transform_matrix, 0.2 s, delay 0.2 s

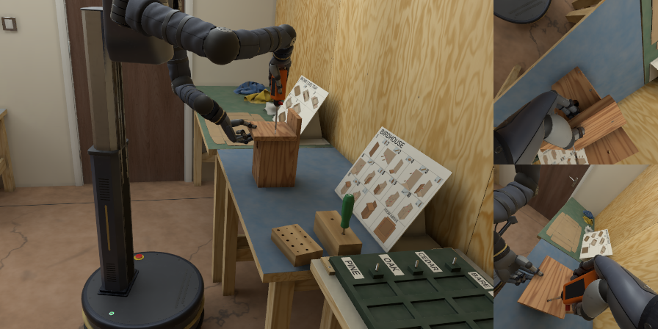R 506 -18 385, 5 2 -100, -11 99 2, 33, tips -2 20 122, 22 64 124, 6 72 124, -13 76 122, -28 88 110. L 440 27 208, 97 25 -1, 1 0 100, 12, tips 15 -32 124, 24 -59 126, 6 -59 126, -10 -43 56, -22 -42 51. Base. Camera 468 -1525 723, -3 92 -39, 100 5 6
right matrix: -0.993 -0.105 0.052 0.506 -0.104 0.994 0.024 -0.018 -0.055 0.018 -0.998 0.385; gripper: 0.033; thumb: -0.002 0.020 0.122; index: 0.022 0.064 0.124; middle: 0.006 0.072 0.124; ring: -0.013 0.076 0.122; little: -0.028 0.088 0.110
left matrix: -0.251 0.006 0.968 0.440 0.968 0.003 0.250 0.027 -0.002 1.000 -0.006 0.208; gripper: 0.012; thumb: 0.015 -0.032 0.124; index: 0.024 -0.059 0.126; middle: 0.006 -0.059 0.126; ring: -0.010 -0.043 0.056; little: -0.022 -0.042 0.051
base: 0.000 0.000 0.000

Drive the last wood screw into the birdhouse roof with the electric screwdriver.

right matrix: -0.994 -0.103 0.034 0.506 -0.103 0.995 0.017 -0.020 -0.036 0.013 -0.999 0.367; gripper: 0.019; thumb: 0.017 0.058 0.110; index: 0.021 0.052 0.120; middle: 0.004 0.063 0.122; ring: -0.012 0.071 0.120; little: -0.028 0.089 0.110
left matrix: -0.250 0.007 0.968 0.440 0.968 0.000 0.250 0.026 0.001 1.000 -0.007 0.208; gripper: 0.000; thumb: 0.018 -0.064 0.110; index: 0.019 -0.036 0.115; middle: 0.005 -0.047 0.120; ring: -0.010 -0.044 0.055
